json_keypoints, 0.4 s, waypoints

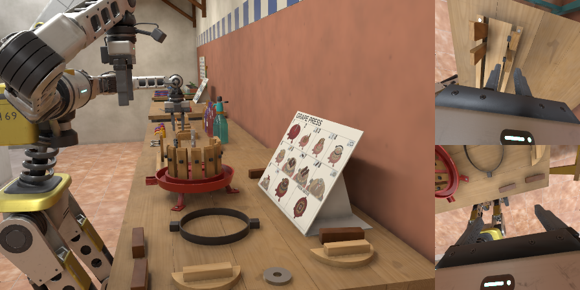R 260 -270 372, 0 0 -100, 0 -100 0, 110. L 395 536 158, 0 0 -100, 100 1 0, 29. Base. Camera 349 -1135 445, 13 97 -22, 99 -14 -3
{"right": {"points": [260.4, -270.1, 492.2, 260.4, -205.1, 372.2, 260.1, -335.1, 372.2]}, "left": {"points": [395.1, 536.9, 277.6, 419.6, 536.7, 157.6, 370.5, 536.1, 157.6]}, "base": [0.0, 0.0, 0.000]}

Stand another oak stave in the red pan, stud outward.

{"left": {"points": [396.4, 536.7, 236.6, 421.0, 536.5, 116.6, 371.9, 535.9, 116.6]}}
